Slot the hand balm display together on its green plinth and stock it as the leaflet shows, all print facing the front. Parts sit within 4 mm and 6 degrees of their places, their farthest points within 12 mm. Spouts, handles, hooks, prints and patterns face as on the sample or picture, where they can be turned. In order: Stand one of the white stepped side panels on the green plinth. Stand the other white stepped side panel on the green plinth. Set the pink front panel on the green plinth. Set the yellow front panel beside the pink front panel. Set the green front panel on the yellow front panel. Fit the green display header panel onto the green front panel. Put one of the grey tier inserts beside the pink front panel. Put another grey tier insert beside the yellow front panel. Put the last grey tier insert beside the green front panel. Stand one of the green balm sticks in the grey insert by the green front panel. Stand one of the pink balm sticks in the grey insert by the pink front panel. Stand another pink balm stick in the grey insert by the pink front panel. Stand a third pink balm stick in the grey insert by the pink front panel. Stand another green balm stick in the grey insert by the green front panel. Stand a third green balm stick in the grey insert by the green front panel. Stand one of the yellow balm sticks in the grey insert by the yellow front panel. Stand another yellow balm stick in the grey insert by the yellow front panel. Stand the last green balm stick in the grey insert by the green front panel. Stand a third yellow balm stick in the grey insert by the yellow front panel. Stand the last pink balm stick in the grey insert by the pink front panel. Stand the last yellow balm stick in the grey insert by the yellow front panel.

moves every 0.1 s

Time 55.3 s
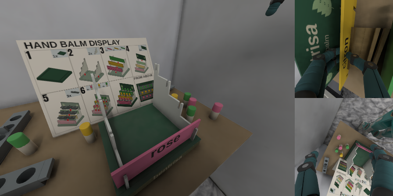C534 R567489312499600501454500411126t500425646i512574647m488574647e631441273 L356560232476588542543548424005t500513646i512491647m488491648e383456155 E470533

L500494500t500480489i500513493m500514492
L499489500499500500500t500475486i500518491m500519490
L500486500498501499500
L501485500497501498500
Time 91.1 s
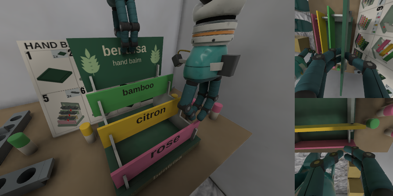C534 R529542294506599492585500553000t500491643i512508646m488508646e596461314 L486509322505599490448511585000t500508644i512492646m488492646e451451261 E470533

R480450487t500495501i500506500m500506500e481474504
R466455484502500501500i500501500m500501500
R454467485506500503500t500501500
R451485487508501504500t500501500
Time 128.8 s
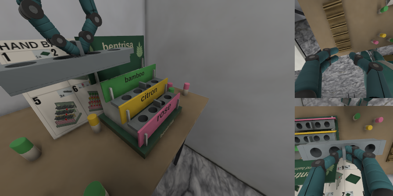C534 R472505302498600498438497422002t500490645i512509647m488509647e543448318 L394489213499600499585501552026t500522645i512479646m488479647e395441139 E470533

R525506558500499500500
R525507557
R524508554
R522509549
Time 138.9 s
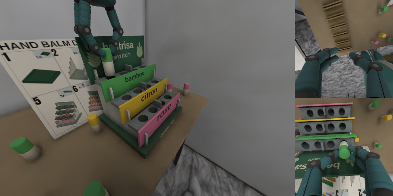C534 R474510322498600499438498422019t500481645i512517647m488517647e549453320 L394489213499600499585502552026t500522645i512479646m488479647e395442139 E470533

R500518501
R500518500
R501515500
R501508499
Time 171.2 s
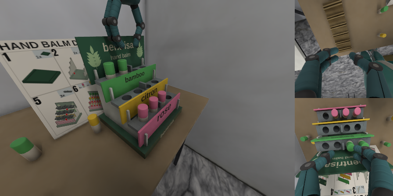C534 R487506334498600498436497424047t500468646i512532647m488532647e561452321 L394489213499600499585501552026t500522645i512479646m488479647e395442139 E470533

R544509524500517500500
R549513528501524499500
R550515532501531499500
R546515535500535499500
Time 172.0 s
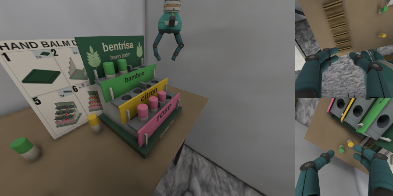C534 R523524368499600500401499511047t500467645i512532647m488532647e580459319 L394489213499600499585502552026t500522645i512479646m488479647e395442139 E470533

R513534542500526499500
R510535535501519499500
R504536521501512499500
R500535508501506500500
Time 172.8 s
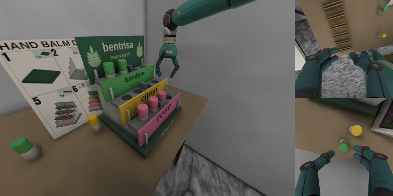C534 R526547381500600500407500537047t500467645i512532647m488532647e568474321 L394489213499600499585502552026t500522645i512479646m488479647e395442139 E470533

hold
hold
R500507499t500504500i500496500m500496500
R500515499500501500500t500505500i500495500m500495500
R500521500t500505500i500495500m500495500
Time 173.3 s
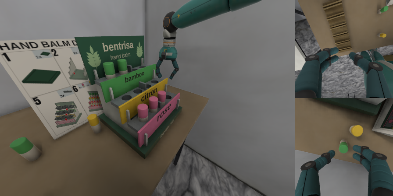C534 R526550381500600500407499538042t500470646i512529647m488529647e568475321 L394489213499600499585502552026t500522645i512479646m488479647e395442139 E470533

R500521500t500505500i500495500m500495500
R499513500t500505500i500495500m500495500
Rt500505500i500495500m500495500
Rt500505500i500495500m500495500
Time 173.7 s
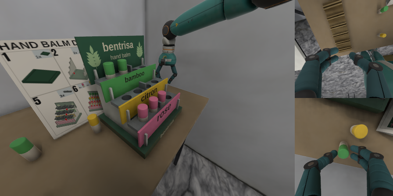C534 R526556381500600500408500538030t500476645i512523647m488523647e566479321 L394489213499600499585502552026t500522645i512479646m488479647e395441139 E470533

Rt500505500i500495500m500495500
Rt500505500i500495500m500495500
Rt500505500i500495500m500495500
R500499500t500500499i500500499m500495500
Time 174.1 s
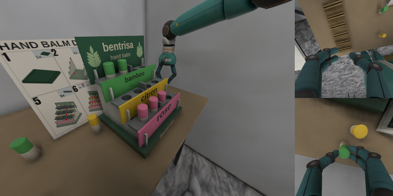C534 R526556381500600500408499538022t500480646i512519647m488519647e566479321 L394489213499600499585502552026t500522645i512479646m488479647e395442139 E470533

R500494500t500504498i500497499m500498499
R500487500t500508497i500494498m500496498
R500476499500499500500t500510497m500496498
R500465497500496500500m500495498
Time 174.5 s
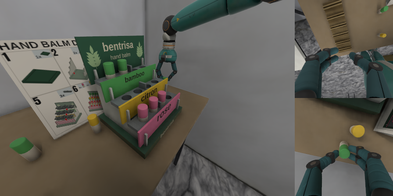C534 R526550381500600500407500538020t500481645i512519647m488518647e568475321 L394489213499600499585502552026t500522645i512479646m488479647e395441139 E470533

R497452493500488501500t500508498i500494498
R494443489500479501500t500507498i500493498e513467499
R489440486500471501500
R485441483500464501500t500508497m500494498
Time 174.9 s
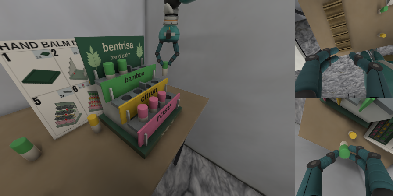C534 R523527376498600501400498509020t500481645i512519647m488518646e574462321 L394489213499600499585502552026t500522645i512479646m488479647e395442139 E470533

R482443479499459501500
R481445477499458501500t500510497i500492498m500493498
R477454472499460501500t500510496i500491497m500492497
R475469467499466500500
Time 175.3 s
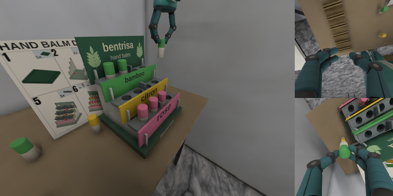C534 R515504365497600499414497449020t500482645i512519647m488518646e574452319 L394489213499600499585502552026t500522645i512479646m488479647e395442139 E470533

R469486461500471500500t500510496
R464501458500477501500t500508497i500492497m500494498
R459507460499486501500t500507498i500494498m500495499
R459508465499493500500
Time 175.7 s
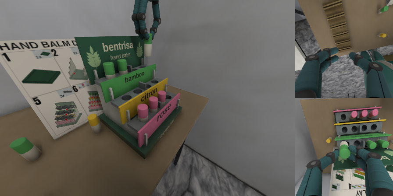C534 R499502348497600498436497423020t500481645i512519646m488518646e569451320 L394489213499600499585502552026t500522645i512479646m488479647e395442139 E470533

R467508474
R479508484
R491505494
hold
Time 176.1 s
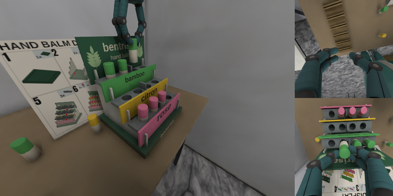C534 R489504340498600498438497421020t500481645i512519646m488518647e562452321 L394490213499600499585502552026t500522645i512479646m488479647e395442139 E470533

R501500500
hold
R500501500
R500506501
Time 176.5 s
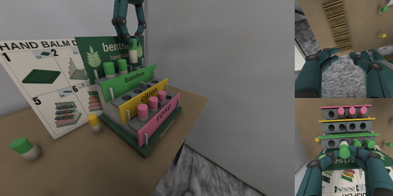C534 R489505340498600498438497422020t500481645i512519646m488518647e562453321 L394489213499600499585502552026t500522645i512479646m488479647e395442139 E470533

R499511502
R499514502501500500500
R499515502
R500516501501500500500e500503501
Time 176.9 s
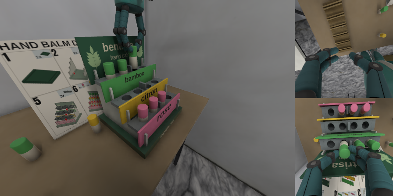C534 R489511341498600498438497422020t500481645i512519646m488518647e561455321 L394489213499600499585502552026t500522645i512479646m488479647e395442139 E470533

R500518500
R500518500
R501515500
R501508499
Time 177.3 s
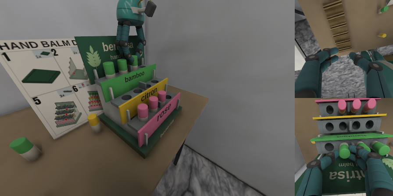C534 R489518341498600499438498422020t500481645i512519646m488518647e562457321 L394489213499600499585502552026t500522645i512479646m488479647e395441139 E470533

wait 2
R500500500t500506498i500495499m500496499
Rt500502500i500498500m500499500
R500499500t500499500i500501500m500501500
R500498500t500498500i500502500m500502500
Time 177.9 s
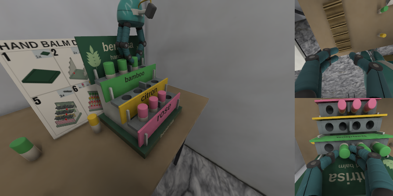C534 R489518341498600499438498422022t500480646i512520647m488518647e562458321 L394489213499600499585502552026t500522645i512479646m488479647e395441139 E470533

R500495500t500497500i500503500m500503500
R500490500t500496500i500504500m500504500
R500485500t500489500i500511500m500512500
R499481499t500490500
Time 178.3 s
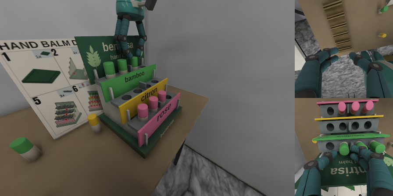C534 R489513341498600499438498422038t500472646i512527647m488527647e562456321 L394489213499600499585502552026t500522645i512479646m488479647e395441139 E470533

R496476494
R493475485
R487486470500497500500
R483500457500494499500
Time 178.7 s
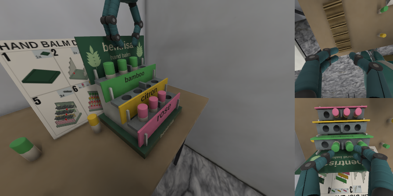C534 R486505334498600499439498421047t500467646i512532647m488532647e560451320 L394489213499600499585502552026t500522645i512479646m488479647e395441139 E470533

R480509448500491499500
R478513443500487500500
R478514441500484500500
R479515440500481500500
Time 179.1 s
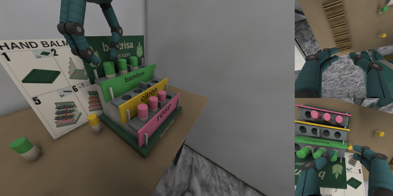C534 R475511306499600500459500409047t500467646i512532647m488532647e551453320 L394489213499600499585502552026t500522645i512479646m488479647e395441139 E470533

R480519442500479499500
R480524444500479499500
R480530446500479500500
R480534449500480500500
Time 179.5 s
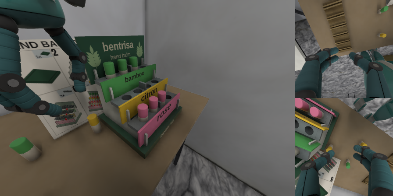C534 R467523282500600501490501401047t500467646i512532647m488532647e534458317 L394489213499600499585502552026t500522645i512479646m488479647e395441139 E470533

R478534452500482500500
R475535453500485500500e457518479
R474536459500489501500
R477536467500493501500
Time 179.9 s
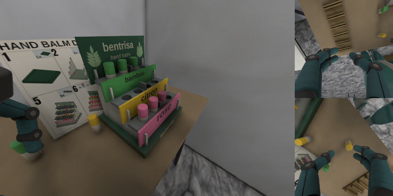C534 R457537265501600501509501400047t500467646i512532647m488532647e515467308 L394489213499600499585502552026t500522645i512479646m488479647e395441139 E470533

R486531480500496501500
R494524492
R498513498
hold
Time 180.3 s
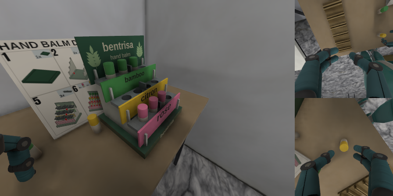C534 R453548259500600501513501401047t500467646i512532647m488532647e510473303 L394489213499600499585502552026t500522645i512479646m488479647e395441139 E470533

hold
hold
R501508500t500506500i500494500m500494500
R501516500
R500520500t500506500m500494500
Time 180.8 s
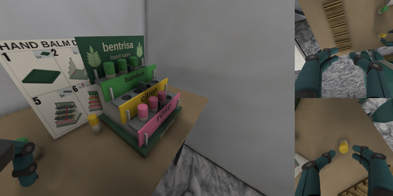C534 R453551259500600501513501401039t500471646i512528647m488528647e510476303 L394489213499600499585502552026t500522645i512479646m488479647e395441139 E470533

R500520500t500506500i500494500m500494500
R500513500t500506500i500494500m500494500
R500505500t500506500i500494500m500494500
Rt500506500i500494500m500494500
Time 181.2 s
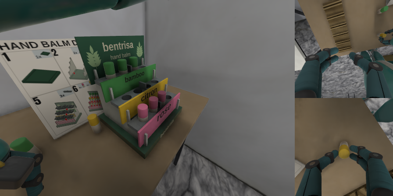C534 R453557259500600501513501401026t500478646i512522647m488521647e510479302 L394489213499600499585502552026t500522645i512479646m488479647e395441139 E470533

Rt500506500i500494500m500494500
R500499500t500501500i500497500m500499500
R500494500t500505498i500497499m500496499
R501487501t500510496i500494497m500493497
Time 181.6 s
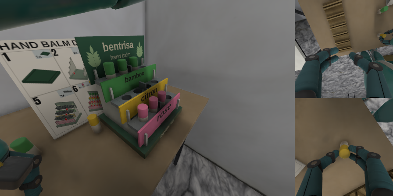C534 R453556259500600501513501401022t500480646i512519647m488519647e510478303 L394489213499600499585502552026t500522645i512479646m488479647e395441139 E470533

R503478504t500513495i500491497m500491497
R506469509m500491497
R513461518i500491497m500491497
R521457528500501499500
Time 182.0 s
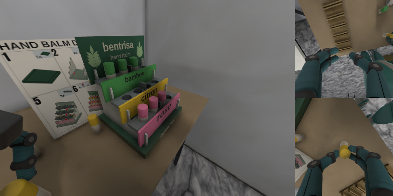C534 R455545262500600501513501401019t500482646i512519647m488518647e514470307 L394489213499600499585501552026t500522645i512479646m488479647e395441139 E470533

R525457535500505499500
R526460538499511500500
R529464540499521500500
R530468541499529499500
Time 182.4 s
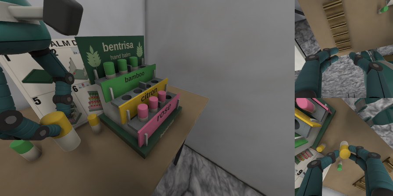C534 R468525279499600500494500400019t500482646i512519647m488518647e533460316 L394489213499600499585501552026t500522645i512479646m488479647e395441139 E470533

R531473544499533499500e547479511
R532477546500535499500
R529483547500530499500
R523489547500522500500
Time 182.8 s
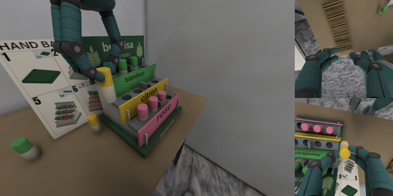C534 R482515299500600500448500415019t500482646i512519647m488518647e553452320 L394489213499600499585501552026t500522645i512479646m488479647e395442139 E470533

R515499538500512500500
R508508527500505500500
R502515514
R499517504
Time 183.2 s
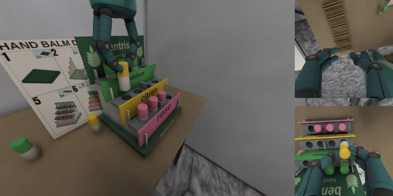C534 R486517311499600499438499422019t500482646i512519647m488518647e560454321 L394489213499600499585502552026t500522645i512479646m488479647e395441139 E470533

R499511500
hold
hold
R500507501501500500500
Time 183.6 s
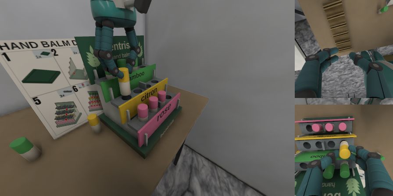C534 R486520312499600500438499421019t500482646i512519647m488518647e560456321 L394489213499600499585502552026t500522645i512479646m488479647e395441139 E470533

R500513502
R500517502501501501500
R500518501
R501518499500500500500
